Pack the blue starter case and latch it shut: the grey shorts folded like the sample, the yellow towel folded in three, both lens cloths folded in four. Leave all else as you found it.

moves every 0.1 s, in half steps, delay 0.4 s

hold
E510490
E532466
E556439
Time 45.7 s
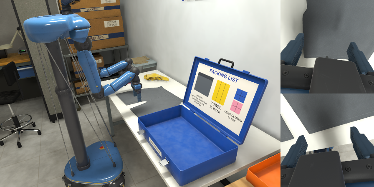C525 R482676607500600500534500406094e413642574 L464681696500600500534500406094e389640676

E569425
E561434
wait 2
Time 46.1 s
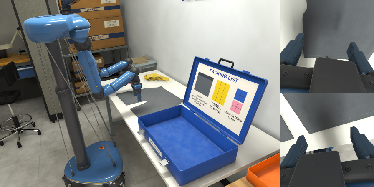C525 R482676607500600500534500406094e413642574 L464681696500600500534500406094e389640676

hold
hold
hold
hold
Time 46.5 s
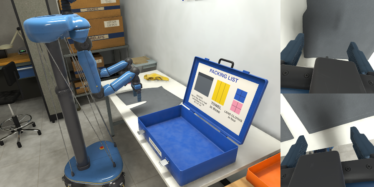C525 R481676607500600500534500406094e413642574 L464681696500600500534500406094e389640676

hold
B501499498
B505495492
B511490481
B518484470
B524478461
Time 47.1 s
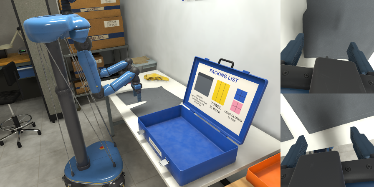C525 R481676607500600500534500406094e413642574 L464681696500600500534500406094e389640676

B528473453
B530470447
B532468445
B532468444
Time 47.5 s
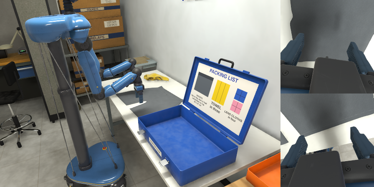C525 R489676593501600500526500403094e419642566 L480681684500600500526500403094e404640670

B531469445
B529472449
B526475455
B521480463
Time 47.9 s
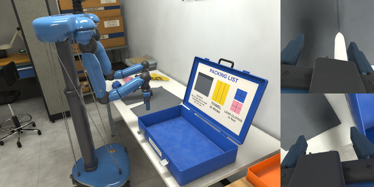C525 R501676568500600500512500401094e426642553 L505681658500600500512500401094e424640659

B516485473
B510491484
hold
hold
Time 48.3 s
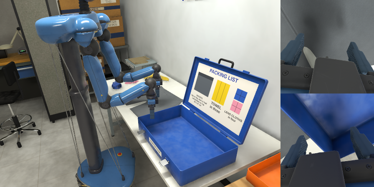C525 R509676540500600500497500400094e432642537 L526682629500600500497500400094e446640641

hold
hold
hold
hold
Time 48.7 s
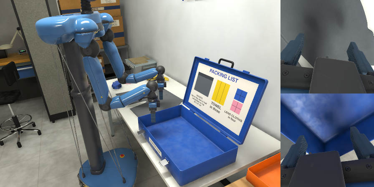C525 R510676533500600500492500400094e433642531 L531681621500600500493500400094e454640634

hold
hold
R498498502
hold
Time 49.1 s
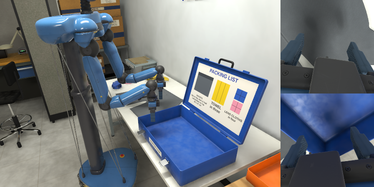C525 R509676533500600500493500400094e433642531 L531681621500600500493500400094e454640634

R500500502 L502500500
R498500504500498500500 L508498503500498500500
R495500510500494498492 L517498507500494500492
R492500523500490498500 L529498514500490500500
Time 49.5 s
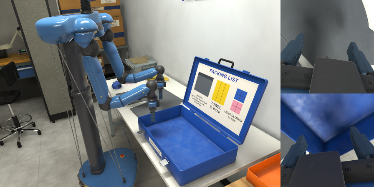C525 R509676533500600500493500400094e433642531 L531681621500600500493500400094e454640634

R489500535502486498485 L542496521500486500485
R485500541502482496500 L552496526500482500500
R486500543500480496492 L559496527500480500477
R486500545500480496500 L561496529500480500500
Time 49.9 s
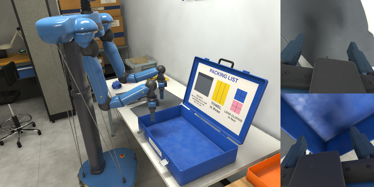C525 R508676536501600500497500400090e432642531 L534681623500600500497500400094e457639634

R484500546502480496492 L561496527500480498473
R484500546502480498500 L561496527500480498500
R484500546502480498492 L559496527500480500493
R484500546502480496500 L561496529502480500500
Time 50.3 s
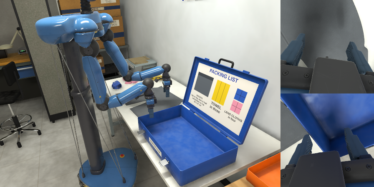C525 R506676544504600500510500400071e429642532 L545681628499600500510500400083e465636635

R484502546502480496493 L561496529502480498492
R486500545502480496500 L559494527500480498500
R486500545502480496494 L557494527500482500494
R485500541502482498500 L552496524500484500500
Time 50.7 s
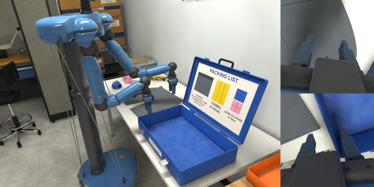C525 R502676554506600502525500403055e426643532 L558680634499600500525500403056e478630637

R489500533502486498500 L544496520500486498500
R492500523502490498500 L529496514500490498500
R495500512 L517498507500494498500
R496500504500498500500
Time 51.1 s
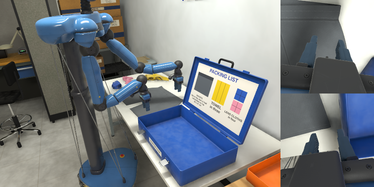C525 R499676564509600503539500408042e424643531 L571679641499600500539500408042e490621639

R498500500500498500497 L500498500500500500497
L500498500500500500497
hold
L500500500
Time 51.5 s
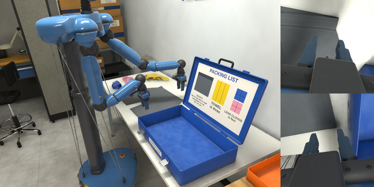C525 R497676569510599504545500411042e424643531 L577679643500600500545500411042e497614641

L500500500500500500497
R500498500
hold
hold
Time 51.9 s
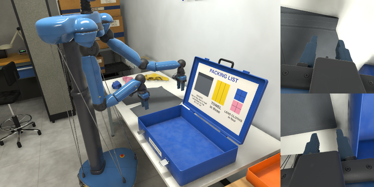C525 R497676569510599505546500411039e424643531 L577679643500600500545500411039e498614641

hold
R500506500 L498506500
R500520500e500518500 L498518500e500520500
R500536500e500536500 L500534500e500536500
R500546500e498544500 L500546500e500542500
R500548500e498540498 L502550500e502540500
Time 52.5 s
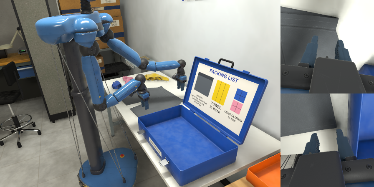C525 R497676569510599505546500411039e424643531 L577679643500600500545500411039e498614641

R500544500e498540498 L500546500e500540500
R500538500e500540500 L500538500e500540500
R498536500e500540500 L498536500e500542500
R498534500e500540500 L498534500e498542500
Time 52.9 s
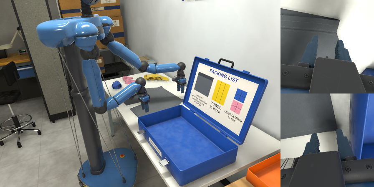C525 R497685569510599505546500411039e423651531 L577688643500600500545500411039e498622641

R500524500e504538502 L500524500e498540498
hold
hold
hold
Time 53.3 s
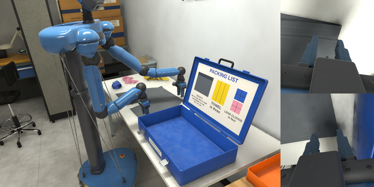C525 R497693569510599505546500411039e423658531 L577696643500600500545500411039e498629641

hold
hold
R500504500 L500502500
R500508500500500502500 L500506500
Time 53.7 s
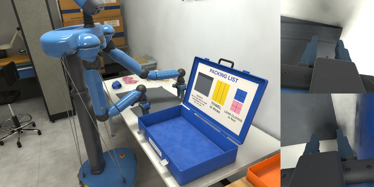C525 R497696569510599505546500411039e424663531 L577699643500600500545500411039e498634641

R498512500498500504500 L500508500
R498514500498500504500 L500512500
R498518500498500504500 L500516500
R498522498497502506500 L500516500
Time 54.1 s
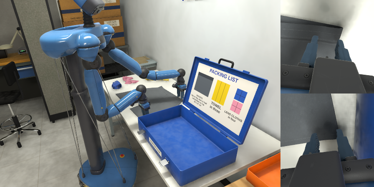C525 R497697569509599505546500411039e424663531 L577699643500600500545500411039e498634641

R498524498497502506500 L502516500
R498524500499500506500 L502518500
R498522500498500504500 L500516500
R498518500498500504500 L500512500
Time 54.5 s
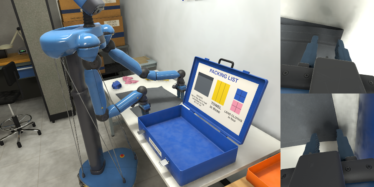C525 R497701569506600503545500411039e425663532 L577702643500600500545500411039e498633641

R496512500498500504500 L502508500
R498506500 L500506500502500500500
hold
hold
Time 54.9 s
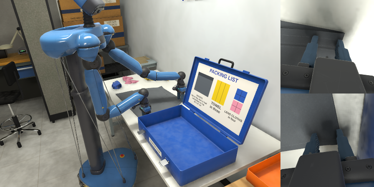C525 R496706568501600501545500411039e426663532 L578706643500600500545500411039e499632641

hold
R500504500 L500504500
R500508500 L500506500
hold
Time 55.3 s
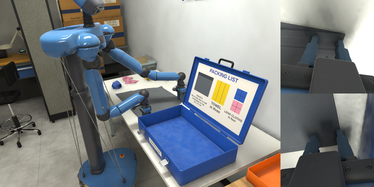C525 R496707569500600501545500411039e426663532 L578707643500600501545501411039e500631640

L500506500
hold
hold
R500506500498500500496 L500506500500500500496
hold
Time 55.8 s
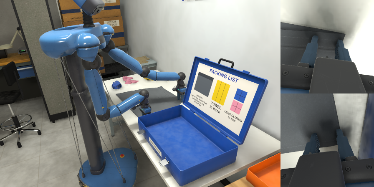C525 R496707569500600501545500411039e426663532 L578707643500600501545500411039e500631640

hold
hold
R500506498
hold
R500506500500500500495 L500506500500500500495
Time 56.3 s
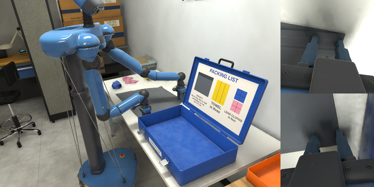C525 R496707569500600500545500411035e426663532 L578707643500600501545500411038e500631640

R498506502 L498506502
R498506504500500502495 L496506504500500500495
R496506504 L497506506
R496506504500500500495 L497506508500500502494
R497506506 L497506508
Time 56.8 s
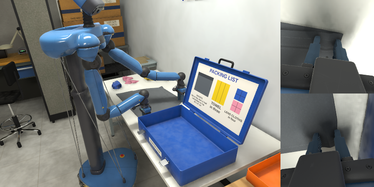C525 R496707569500600500545500411030e426663532 L578707643500600501545500411030e500631640

R497506506498500500495 L497506506500500500495
R497506506 L497506508
R496506504500500500495 L497506508500500500495
R496506504 L497506508
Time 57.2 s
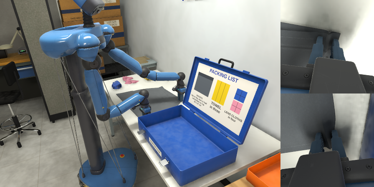C525 R496707569500600501545501411021e426663532 L577707644500600501545500411020e499632641

R497506506500498502497 L497508508500500502496
R497506506 L497508508
R498506504 L497508506
R498506504 L497508506
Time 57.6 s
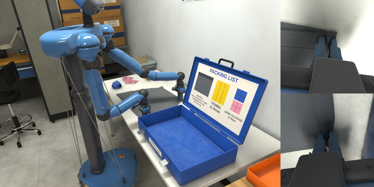C525 R495707571501600500545500410011e426663532 L577707645501600500545500411012e498633641

R496506504
hold
L498508504
hold
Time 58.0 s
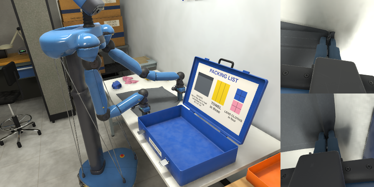C525 R495707571500600500545500411008e426663533 L576707646500600500545500411008e498633642

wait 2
R500502502500500500500 L498504504500498500500
R500496504 L498500504
R501484508502500498500 L498494504
R501472510502498496500 L498486504500498500500
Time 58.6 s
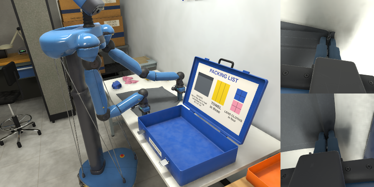C525 R494707572500600500545500411008e426663533 L576707647500600500545500411008e498633642

R499464510501498494500 L499478506
R499460514503498492500 L499474506500496500500
R499460516505496492500 L497476506
R500462518505494492500 L497478508500496500500
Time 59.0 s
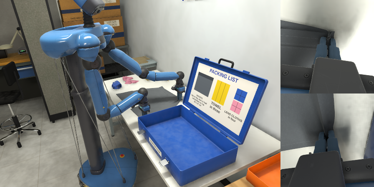C525 R495705573501600501545501411007e426663533 L576706647500600500546500411007e497634642

R500462520505494492500 L499478510500494500500
R500462522505494490500 L501480510500494502500
R500464522507494489500 L501480510500494500500
R500464524507494489500 L499478512500494500500
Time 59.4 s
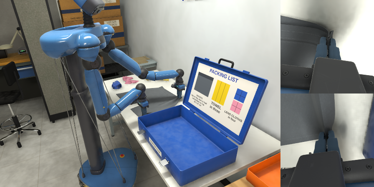C525 R494695577508600505548500412007e426663533 L575700649500600500549500413007e495636643

R498464526507494489500 L497480514500494500500
R498464526505496490500 L499482514500494500500
R498468524505496492500 L499486512500496500500
R498474522505496492500 L501486512500496500500
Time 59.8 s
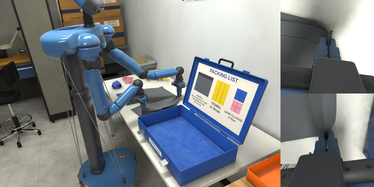C525 R494687582516598510552500415007e426663533 L575695651500600500553500415007e496636644

R498482518503496494500 L501490510
R499488510 L501494506500498500500
R500494504502498498500
hold
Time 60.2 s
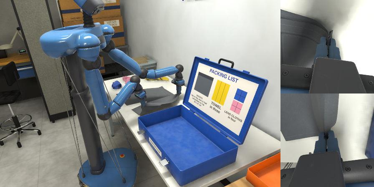C525 R494680587522597514555500416007e427663534 L575692654500600500555500417007e496636645

hold
hold
hold
hold
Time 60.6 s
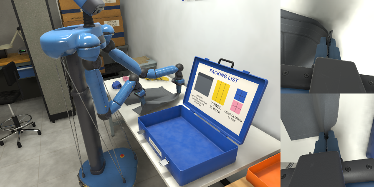C525 R494678589524596516556500417007e428663535 L575691655500600500557500418007e496635646

hold
R498500500
hold
B499501499
B497504498
B493509496
B490514493
L496498504 B487518491
B484521490
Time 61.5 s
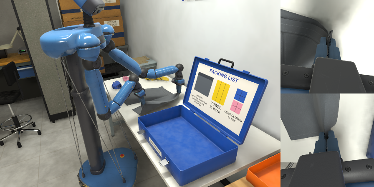C525 R494678589524596516556500417007e427663534 L575691655500600500556500417007e496635646

B481524488
B479528486
B476531484
B474534483
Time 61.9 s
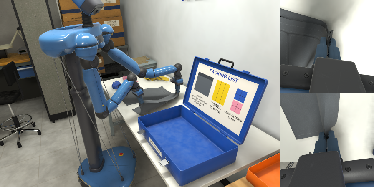C525 R488678595524596516554500416007e420663542 L572691659500600500554500416007e492635652

B473536482
B472539481
B470540480
B469541479
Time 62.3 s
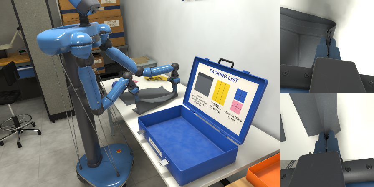C525 R479678605525596515550500413007e409663556 L566691665500600500550500413007e486635662

B469542479
B468543479
B468542479
B469541479
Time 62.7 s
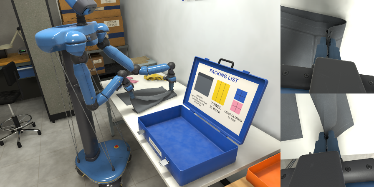C525 R470678618526596513545500411007e399663570 L559691673500600500545500411007e480635672

B470541479
B471540480
B472537482
B473535483
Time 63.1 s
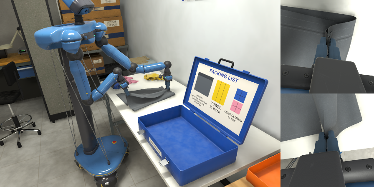C525 R458678636527596511538500408007e382663596 L551691684500600500539500408007e472635691

B475532484
B478530485
B481526487
B483523488
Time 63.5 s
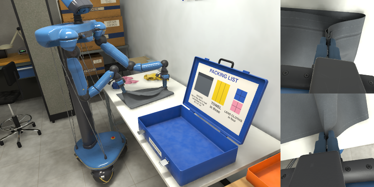C525 R451678649527596510534500406007e374663610 L547691692500600500534500406007e468635702

B485519490
B488515492
B492510495
B495507497
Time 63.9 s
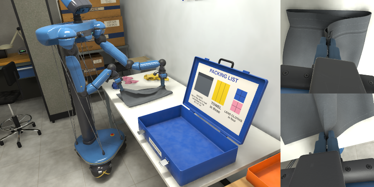C525 R445678660528596508529500404007e367663626 L543691699500600500530500405007e465635713

hold
hold
hold
hold
